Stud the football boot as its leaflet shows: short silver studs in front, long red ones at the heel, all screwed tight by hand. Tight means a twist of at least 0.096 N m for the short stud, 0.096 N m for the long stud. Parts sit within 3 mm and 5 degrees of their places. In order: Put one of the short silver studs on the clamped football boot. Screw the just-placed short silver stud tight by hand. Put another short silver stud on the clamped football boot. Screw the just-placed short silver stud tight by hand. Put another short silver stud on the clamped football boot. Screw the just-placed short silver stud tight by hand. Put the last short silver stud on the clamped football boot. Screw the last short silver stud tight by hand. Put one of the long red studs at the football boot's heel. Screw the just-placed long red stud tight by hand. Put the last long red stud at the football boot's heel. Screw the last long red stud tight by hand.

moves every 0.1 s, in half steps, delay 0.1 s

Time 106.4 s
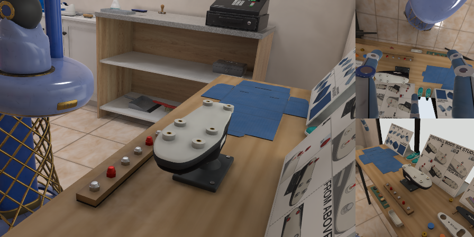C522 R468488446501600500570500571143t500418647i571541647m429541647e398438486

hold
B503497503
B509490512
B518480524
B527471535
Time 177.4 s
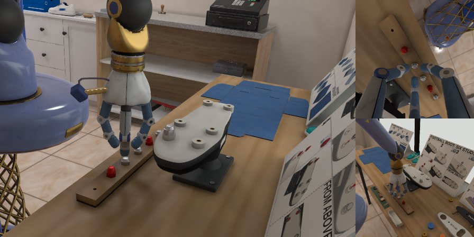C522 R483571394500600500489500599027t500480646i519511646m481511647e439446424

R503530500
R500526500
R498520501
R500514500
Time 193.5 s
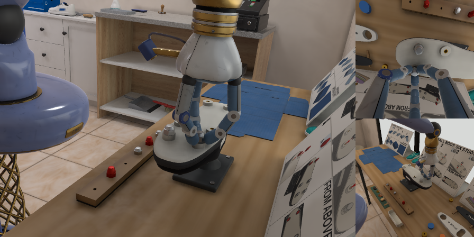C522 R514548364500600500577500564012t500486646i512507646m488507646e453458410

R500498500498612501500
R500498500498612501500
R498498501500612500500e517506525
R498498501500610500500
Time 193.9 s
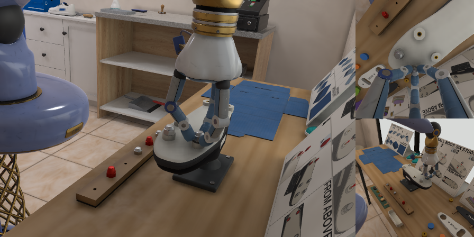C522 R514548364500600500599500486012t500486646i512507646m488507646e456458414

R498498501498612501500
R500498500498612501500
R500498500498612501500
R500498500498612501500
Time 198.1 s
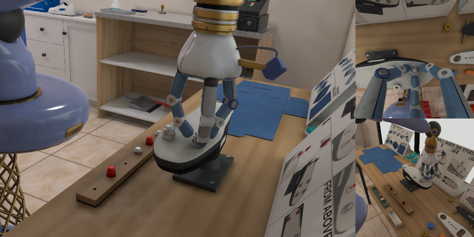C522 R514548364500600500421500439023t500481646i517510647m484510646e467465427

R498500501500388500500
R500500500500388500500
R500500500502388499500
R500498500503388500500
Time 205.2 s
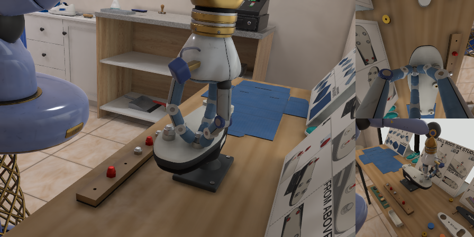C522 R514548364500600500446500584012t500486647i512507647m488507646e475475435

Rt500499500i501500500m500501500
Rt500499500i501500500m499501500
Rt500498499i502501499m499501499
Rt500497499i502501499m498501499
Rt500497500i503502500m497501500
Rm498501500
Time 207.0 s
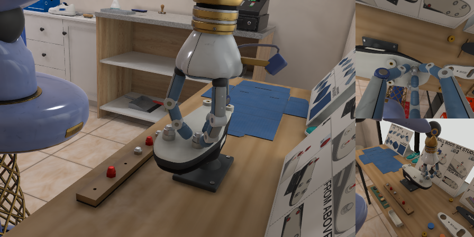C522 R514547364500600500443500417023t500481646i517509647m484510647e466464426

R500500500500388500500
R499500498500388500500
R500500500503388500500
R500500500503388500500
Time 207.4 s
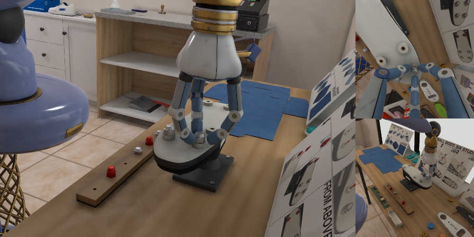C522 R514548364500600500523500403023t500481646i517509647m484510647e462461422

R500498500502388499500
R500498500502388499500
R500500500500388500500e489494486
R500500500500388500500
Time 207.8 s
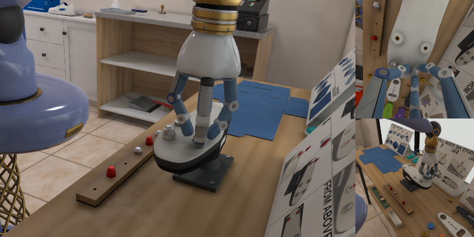C522 R514547364500600500588500453023t500481646i517509647m484510647e458459417

R498500501502388499500
R500500500502388499500
R500498500500388500500
R500498500500388500500
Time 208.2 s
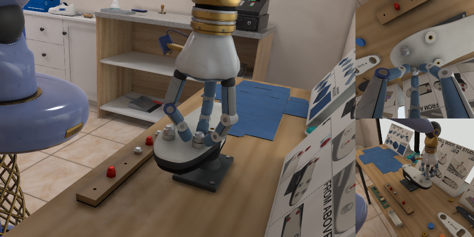C522 R514548364500600500594500534023t500481646i517509647m484510647e455458413

R500500500503390500500
R500502500503390500500
R500502500500388500500e492498486
R500500500500388500500
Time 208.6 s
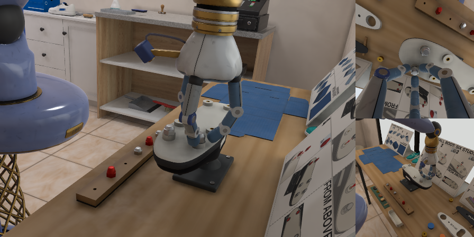C522 R514548364500600500538500592023t500481646i517509647m484510647e452457408

R500502500502388499500
R499502498502388499500
R498500501502406499500
R501500502500448500500
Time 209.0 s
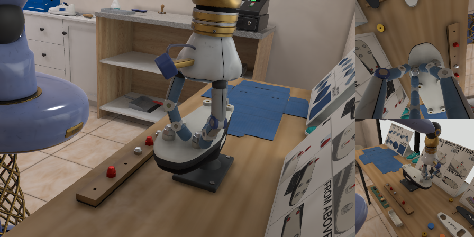C522 R514548364500600500458500591023t500481646i517509647m484510647e450457405

hold
R500500500
hold
hold
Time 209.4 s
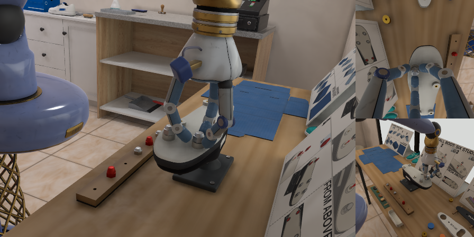C522 R514548364500600500445500584023t500481646i517509647m484510647e449457403

Rt500501500i498499500m501499500
Rt500505500i495498500m504497500
hold
Rt500505500i495497500m504497500
Rt500505500i495497500m505497500
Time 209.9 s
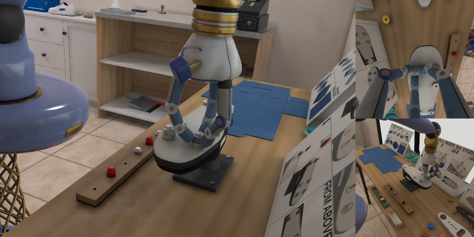C522 R514548364500600500446500584015t500485647i513508647m487508647e449457403

Rt500504498i494497497m505497497
Rt500509495i487493492m512493492
Rt500514491i481489486m519489487
R500500500500504500500t500514492
R500498500500538500500i482490488
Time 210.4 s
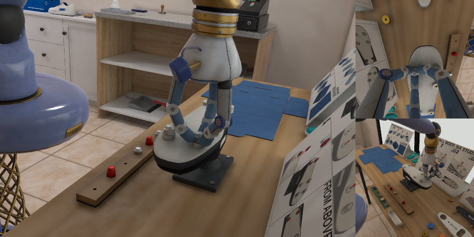C522 R514548364500600500446500584011t500486646i511507646m488507646e449457403

R500498500500582500500
R500498500500604500500
R500498500498612501500
R500498500498612501500e516500526
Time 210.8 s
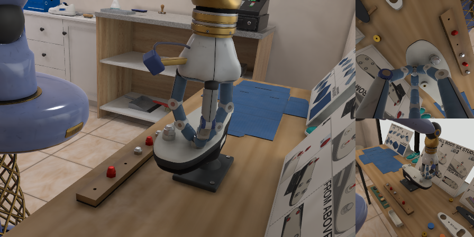C522 R514548364500600500503500600011t500487646i511507646m488507646e450457406

R500498500498612501500
R500498500498612501500
R500498500498612501500
R500498500498612501500
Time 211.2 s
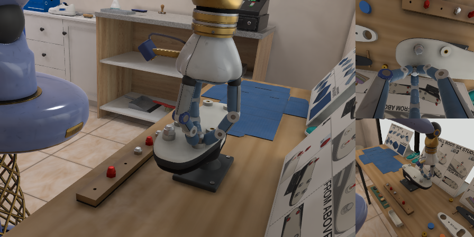C522 R514548364500600500576500565011t500486646i512507646m489507646e454458410

R500498500498612501500
R498498501499614498500
R498498501499614498500
R500498500498612501500e519508523
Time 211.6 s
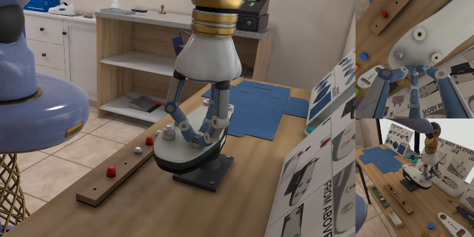C522 R514548364501600500599499486011t500486646i511507646m489507646e456458414

R500498500500612503500
R500498500500612500500
R500498500499612498500
R498498501498612501500
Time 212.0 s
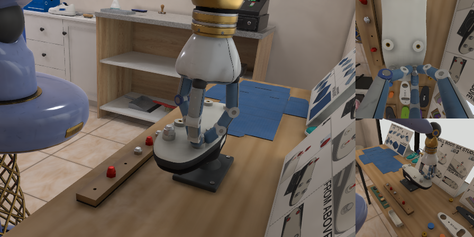C522 R514548364500600500556500417011t500486646i511506646m489507646e460460418

R500498500498612501500e520514525
R500498500500612500500
R498498501500612500500
R500498500498612501500i482491489m517489489
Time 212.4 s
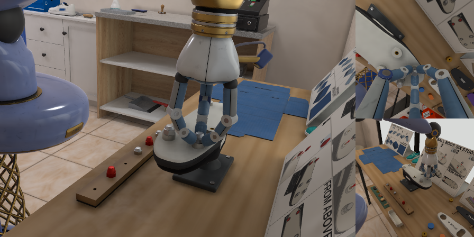C522 R514548364500600500476500403011t500486646i511506646m489507646e464462423

R500498500498612501500
R500498500498612501500
R500498500498610501500e522520524
R500498500500598500500
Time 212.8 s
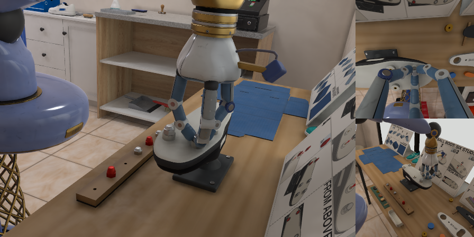C522 R514548364500600500412500453011t500486646i511506646m488507646e467465427

R498498501500584500500
R500498500498570501500
R500498500498558501500
R500498500500548500500
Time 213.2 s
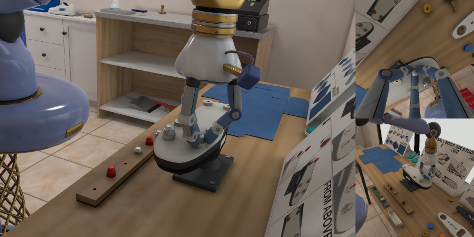C522 R514549364500600500401500511011t500486646i512506646m488507646e471469431

R500498500500544500500
R500498500500540500500
R499498498500536500500i481493489m515487489
R499498498500530500500
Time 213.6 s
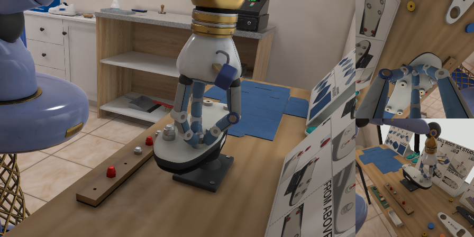C522 R514549364500600500409500542011t500486646i513505646m490508646e472471432

R499498498500528500500e509512508
R499498498500528500500i479494489m514485489
R499498498498528501500
R499498498498528501500
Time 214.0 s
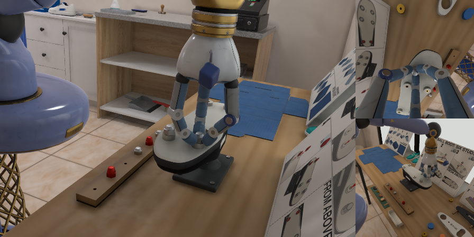C522 R514549364500600500420500560012t500486646i513505646m490508646e474473433

R499498498500526500500
R499498498500522500500i478495488m513484489
R499498498500520500500
R499498498500514500500
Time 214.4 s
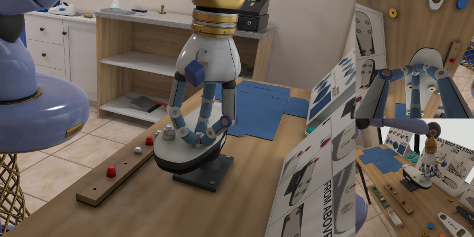C522 R514549364500600500431500573012t500486646i513504646m490509646e475474434

Ri477497488m512482489
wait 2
Rt500508496i486498494m508488494
Rt500501499i497500499m501498499
Rt500499500i501500500m499500500
Rt500499500i501501500m499500500
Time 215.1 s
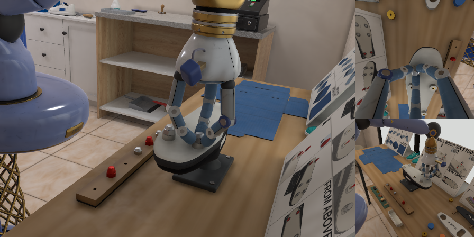C522 R514548364500600500434500575013t500485646i514504646m489510646e475474434

Rt500499500i502501500m499500500
Rt500498500i502502500m498500500
Rt500495500i504504500m495501499
Ri503504500m494500499
Rt500498500m496500500
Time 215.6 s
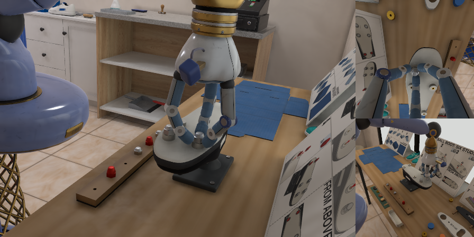C522 R514548364500600500435500576020t500482646i517507647m486511647e475474434

Ri500502500
R500496500500482500500
R500488500500438500500i500501500
R497474503502400499500
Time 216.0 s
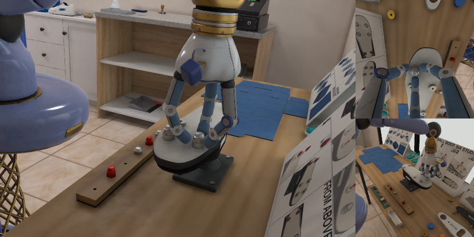C522 R514548364500600500431500572026t500479646i518510647m482511646e474474434

R493460511502384499500
R488456520502384499500
R478470533500384500500e454452513
R471486544500384500500e449452520
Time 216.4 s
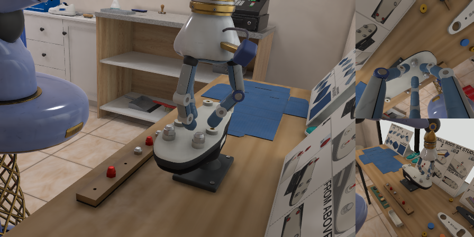C522 R513541366500600500400500500026t500479646i518510647m482511647e467465432

R469496551500384500500e444450517
R467498552501382502500e442452511
R466498550501382502500e440456505
R466500550503384500500e439462500
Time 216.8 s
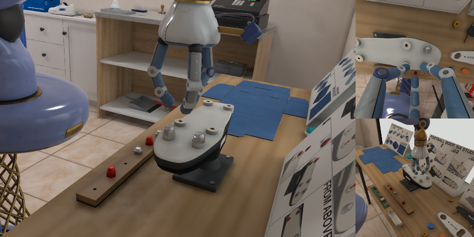C522 R506539376500600499435500424026t500479646i518510647m482511647e455454436

R468500549503384500500
R469498551501384502500
R469498551501384502500
R466500550501384502500
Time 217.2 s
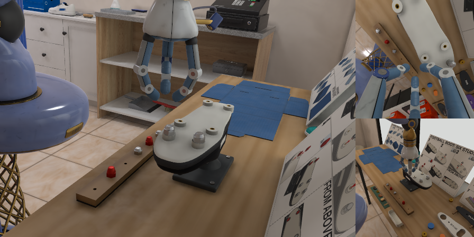C522 R499539387500600500517500401026t500479646i518510647m482511647e441446435

R468502549503384500500
R469506548503384500500
R471516547501384502500
R474528541501384502500
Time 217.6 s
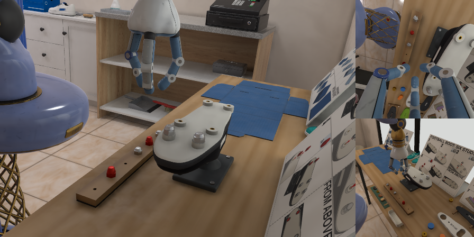C522 R492540398501600500587499450026t500479646i518510647m482511647e429441434

R480542529501384502500
R487552518503382500500
R493556511503382500500
R498558504502384499500
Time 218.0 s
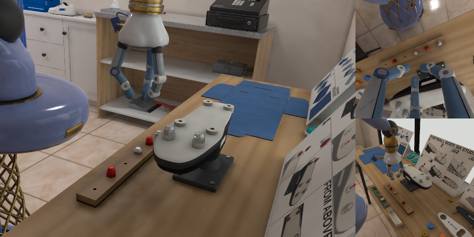C522 R488549405500600500594500534026t500479646i518510647m482511647e427441433

R500558500500384500500e539512497
R500558500500382500500e539514494
R500558500502382499500e538514487
R497552500502402499500
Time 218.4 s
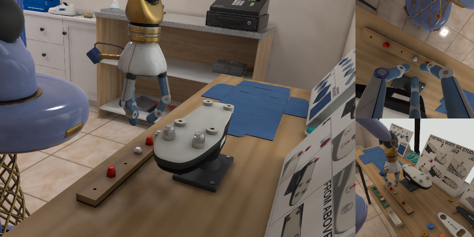C522 R488561405499600500534500594026t500479646i518510647m482511647e435443432

R497538500500446500500
R500522500
R500510500
hold
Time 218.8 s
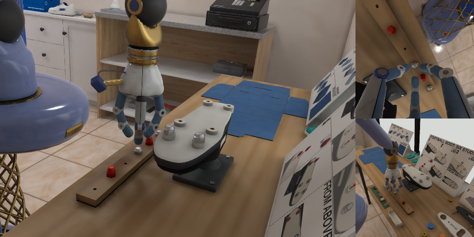C522 R488570405499600500488500599026t500479646i518510647m482511647e441446430

hold
R500512500
R500526500
R500530500
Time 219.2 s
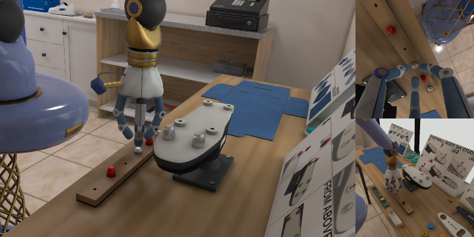C522 R488572405500600500489500599026t500479646i518510647m482511647e442446429

R500528500
R500520500
R500512500
R500506500
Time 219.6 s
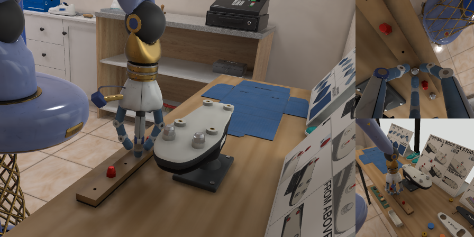C522 R488578405499600500489500599026t500479646i518510647m482511647e446449428

hold
Rm499499500
Rt500499500
Rt500502500i498499500m501498500
Rt500504500i496498500m503498500
hold
Rt500504500i496498500m504498500
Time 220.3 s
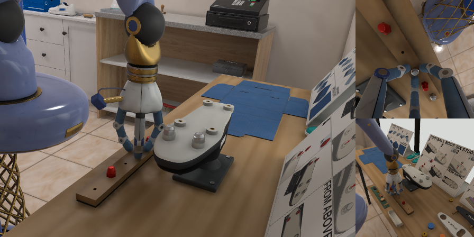C522 R488578405500600500489500599023t500481646i517510647m483510646e447449428

Rt500504500i496498500
Rt500504500i496498500m503498500
Rt500504500i496497500m504498500
Rt500501499i498499499m501499499
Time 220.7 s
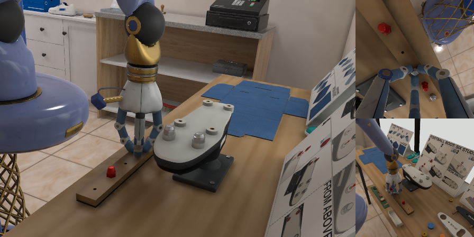C522 R488578405499600500489500599014t500486647i513508647m486508647e447449428

Rt500504498i494497497m505497497
Rt500505497i493496496m507497496
R500500500m506497497
R500492500
R500478500502496499500
R500458500502484499500
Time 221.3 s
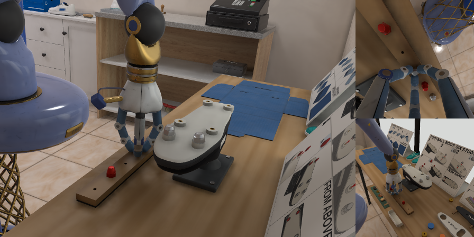C522 R488578405499600500489500599013t500487646i512507646m487507646e446449428

R500442500500472500500
R500432500500464500500
R500426500500462500500
R500422500500462500500
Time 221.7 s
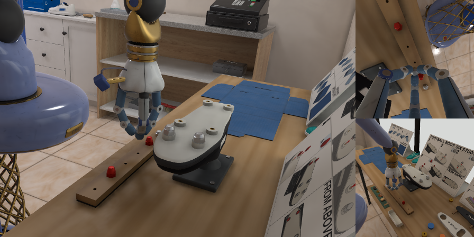C522 R488566405500600500471500596013t500487646i512507646m487507646e437444429

R502422499501464502500
R502424496501464502500
R507426492501462502500
R516432482500462500500
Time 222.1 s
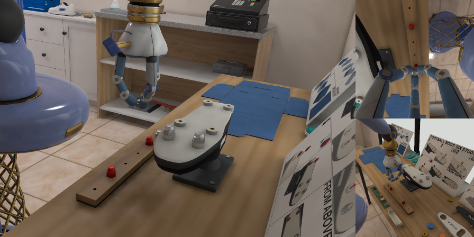C522 R488549405500600500446500584013t500487646i512507646m487507646e425440430

R529444466500464500500
R542466453501464502500
R547486447501464502500
R544498449500468500500e542516463
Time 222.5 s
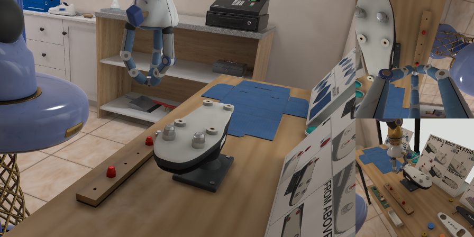C522 R493537399500600500425500566013t500487646i512507646m487507646e426441429

R535504457498474501500e522516441
R531504459500476500500e509518421
R536504458500472497500e502526403
R536506458500468497500e497534394
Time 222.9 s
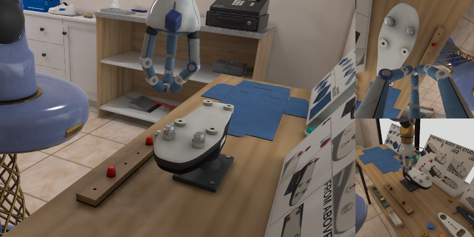C522 R502537389499600500412499548013t500487646i512507646m487507646e432445417

R526508469500478497500e500528423
R514510486e502516465
R506506498
hold
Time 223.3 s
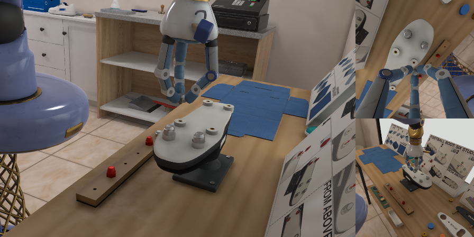C522 R507539382499600500406499534013t500487646i512507646m487507646e433450401

hold
hold
hold
hold
R501516502
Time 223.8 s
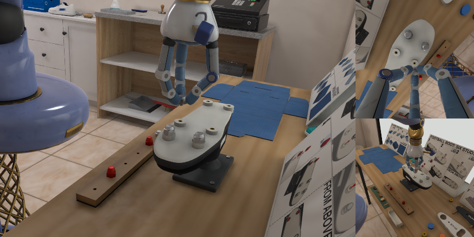C522 R507539382500600500406500534013t500487646i512507646m487507646e433450401

R501532502
R501532502
R500524500
R500516500
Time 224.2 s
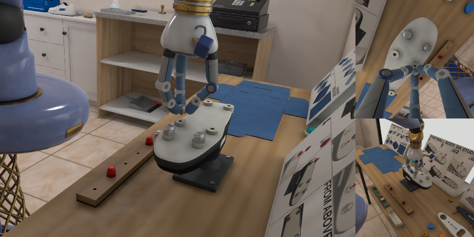C522 R508544382500600500406500534013t500487646i512507646m487507646e434452399

R500510500
hold
R497502500e497502493
R500502500e496504488
